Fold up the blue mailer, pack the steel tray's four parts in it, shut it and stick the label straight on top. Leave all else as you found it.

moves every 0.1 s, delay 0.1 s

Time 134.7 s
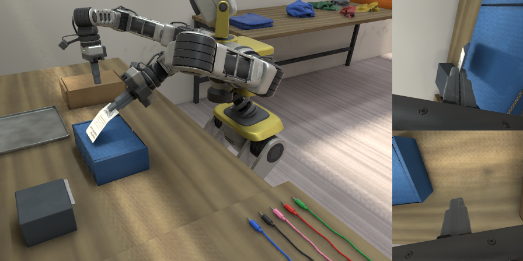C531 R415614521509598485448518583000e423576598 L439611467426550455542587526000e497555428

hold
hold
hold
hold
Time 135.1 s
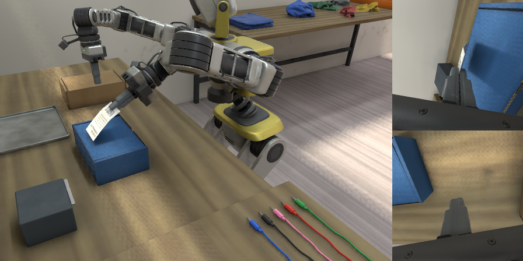C531 R415614521509598485448518583000e423576598 L439611467426550455542587526000e498555428

L500504500
L500507501e498500502
L500510501500501499500
L500509501
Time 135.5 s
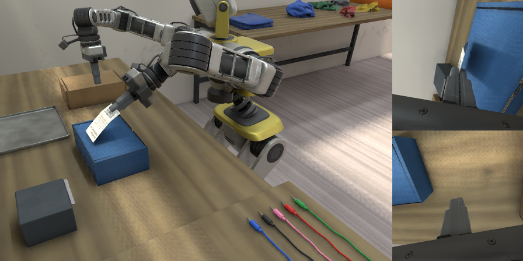C531 R415614521509598485448518583000e423576598 L439613467426550455543587526000e497556429

L500509501
L500507501
L501507501
L503509501
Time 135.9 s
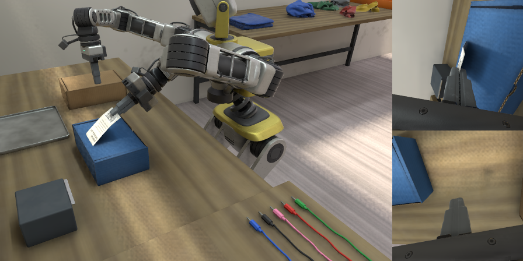C531 R415614521509598485448518583000e423576598 L439617467426550455543587526000e495558429

L505511502
L505513503
L506516504
L506518503
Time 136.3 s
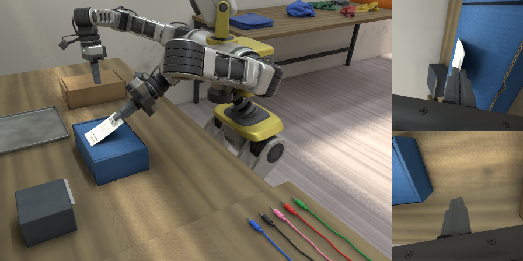C531 R415614521509598485448518583000e423576598 L441622469426550455543586526000e493561430

L504516502
L503511502500500500513
L501506501
hold
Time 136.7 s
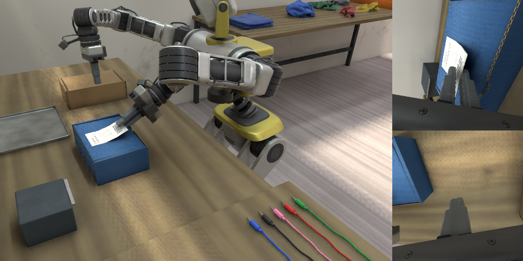C531 R415614521509598485448518583000e423576598 L443627469426550455543587526013e490565431

L500500500
L501500501
L506498503
L511496506
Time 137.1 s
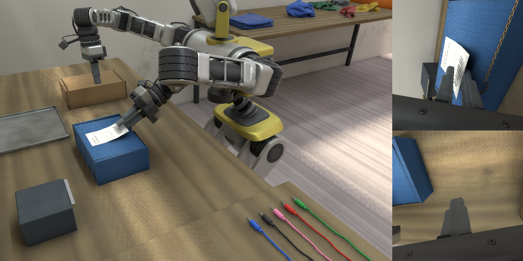C531 R415614521509598485448518583000e423576598 L444627470426550455543586526013e490565432

L516493509e497494508
L516492509500500501496e497488512
L504489502e503486504
L487488493500500500494e509489494
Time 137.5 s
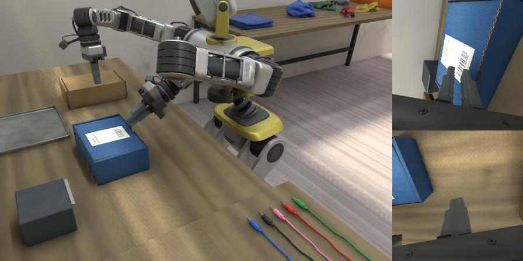C531 R415614521509598485448518583000e423576598 L449624473425549455542587525008e490561435

L473493485e512494486
L465500480500500500495e510499486
L463506478
L465509479
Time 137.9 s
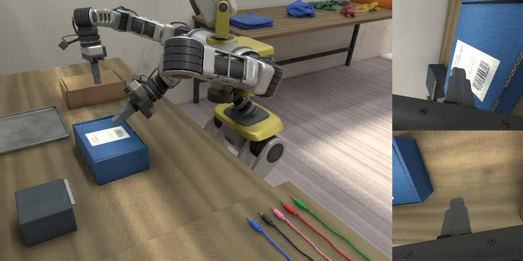C531 R415614521509598485448518583000e423576598 L435623465426550455543587526000e494560429

L471510483
L478509487
L488511493
L495513498
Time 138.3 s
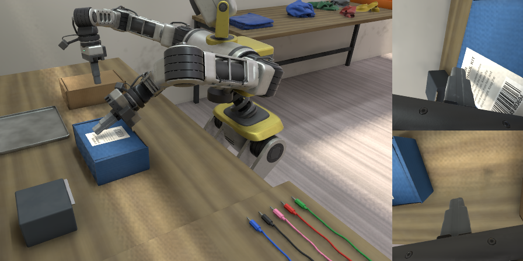C531 R415614521509598485448518583000e423576598 L426627459426550455543587525000e494564427

L499511500
L500505500
L502499500
L505495502e502492501
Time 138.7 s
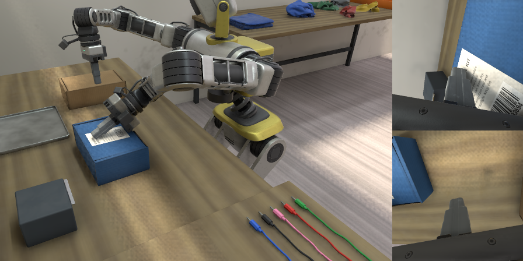C531 R415614521509598485448518583000e423576598 L425629459425549455542587525000e493565427

L516494509
L525496515
L521503512
L509508506
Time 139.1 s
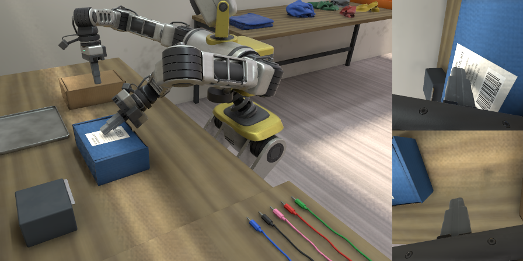C531 R415614521509598485448518583000e423576598 L433628464426550455543587525000e492564429

L502508502
L500504500
L501499500
L504494502
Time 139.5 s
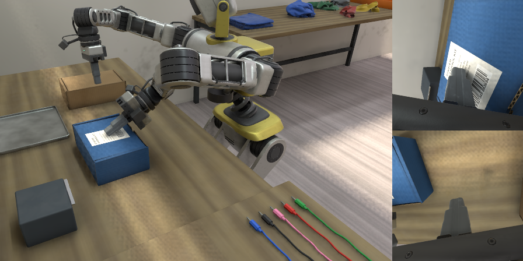C531 R415614521509598485448518583000e423576598 L434630464425549455542587525000e492565429

L515494509
L525497514e496496508
L520503512
L509508505
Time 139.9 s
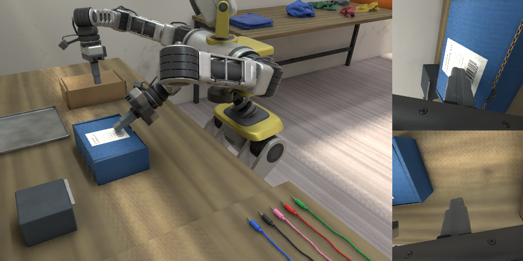C531 R415614521509598485448518583000e423576598 L441628469425550455543587525000e490564432

L502508501
R500500500500500500540 L500504500
R500500500500500500540 L501499501
R500501500500500500540 L502493501501500499520
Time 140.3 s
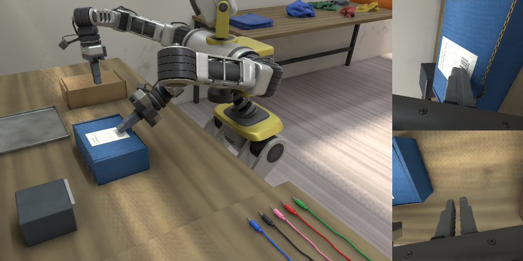C531 R415614521509598485448518583038e423576598 L442630469425549455542587525000e489565432

R500500500500500500540 L503484502502500496500
R500500500500500500540 L504476501503500494540
R500500500500500500533 L510469499505500491539
L518465495507500489540e532475478
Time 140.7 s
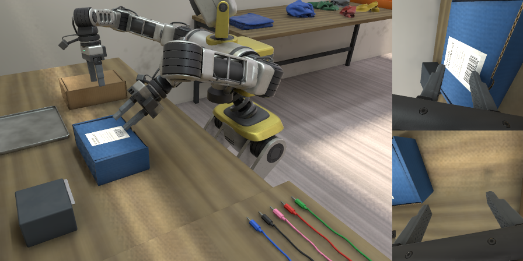C531 R415614521509598485448518583109e423576598 L444621469430558458549582529059e495559428

L524465491507500488535
L526468489507500488530
L522476491506500490500
L515484493504500494500
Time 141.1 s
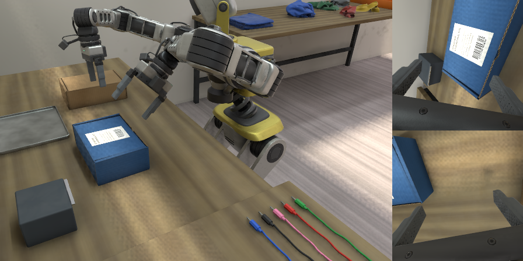C531 R415614521509598485448518583109e423576598 L455607466441572465562569537110e511551419

L508492496501500497500
hold
hold
hold
